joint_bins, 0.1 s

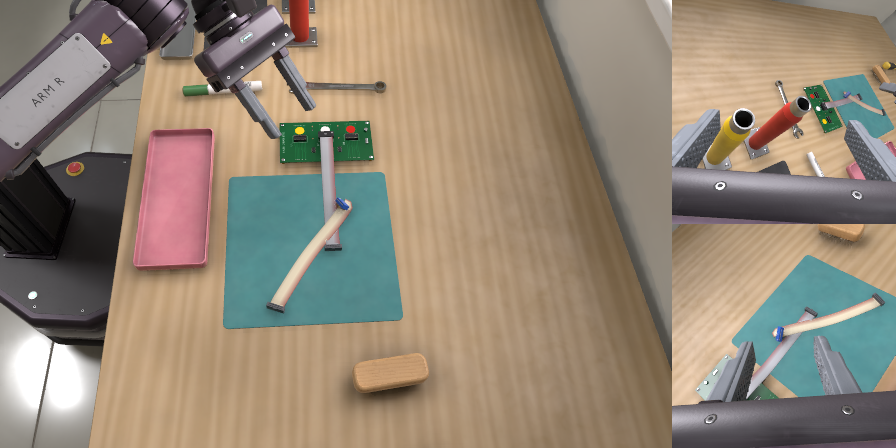R joints 33 28 -44 106 -16 -101 -83, 575 -181 165, 57 -44 -70, -67 -74 -7, 51. L joints 7 55 10 123 -67 -9 -80, 517 226 266, 63 -54 -56, -37 -84 39, 110. Torso joints 746. Camera 633 -629 693, 1 48 -87, 100 4 3

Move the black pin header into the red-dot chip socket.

130 117 130 116 133 124 132 107 128 128 128 128 128 128 128 255 128
